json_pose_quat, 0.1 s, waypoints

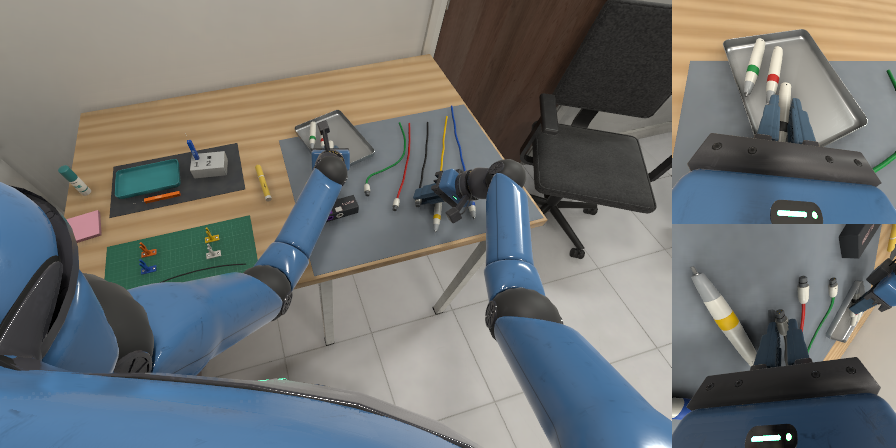R 674 -15 27, 14 65 -75, -8 76 64, 14. L 748 260 25, 78 28 -56, 33 -94 0, 17. Camera 95 22 752, 50 17 -85, 32 -95 0
{"right": {"position": [0.674, -0.015, 0.027], "rotation": [0.080, -0.014, 0.935, 0.346], "gripper": 0.014}, "left": {"position": [0.748, 0.260, 0.025], "rotation": [0.081, -0.871, -0.149, -0.461], "gripper": 0.017}}

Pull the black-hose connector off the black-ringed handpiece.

{"right": {"position": [0.673, -0.015, 0.026], "rotation": [0.080, -0.015, 0.935, 0.344], "gripper": 0.023}, "left": {"rotation": [0.075, -0.871, -0.144, -0.463], "gripper": 0.027}}
